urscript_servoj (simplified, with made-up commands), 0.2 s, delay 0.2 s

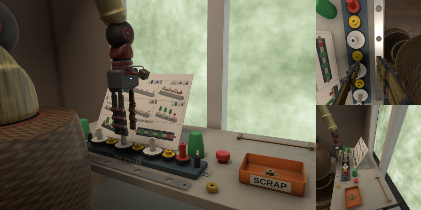R joints 30 -7 46 122 1 19 -108, 315 -160 125, 1 0 -100, -98 22 -1, 44. Torso joints 257. Camera -302 -488 338, 92 33 -21, 33 -94 -4
servoj([0.5203, -0.1270, 0.8019, 2.1217, 0.0199, 0.3348, -1.8874])
rq_move(169)
set_torso([0.257])

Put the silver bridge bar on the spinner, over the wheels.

servoj([0.5338, -0.0502, 0.9444, 2.1178, -0.0139, 0.1260, -1.8681])
